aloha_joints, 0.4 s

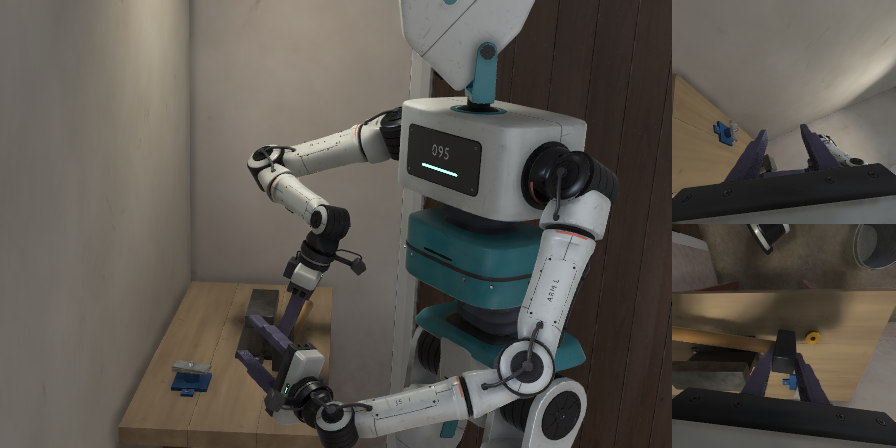R joints 62 49 -96 134 -137 97 -51, 335 -222 832, 25 -22 -94, 66 75 0, 38. L joints 28 15 -46 61 -36 61 -37, 483 -73 912, 9 -98 20, -22 18 96, 60. Torso joints 395. Base. Camera 1114 1181 1533, -52 -81 -28, -85 53 4
[0.493, 0.266, -0.795, 1.060, -0.620, 1.066, -0.649, 0.47, 1.085, 0.853, -1.668, 2.345, -2.390, 1.693, -0.882, 0.29, 0.395, 0.000, 0.000, 0.000]

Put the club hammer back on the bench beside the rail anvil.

[0.492, 0.268, -0.795, 1.063, -0.620, 1.065, -0.648, 0.47, 1.065, 0.839, -1.698, 2.316, -2.427, 1.671, -0.873, 0.20, 0.395, 0.000, 0.000, 0.000]
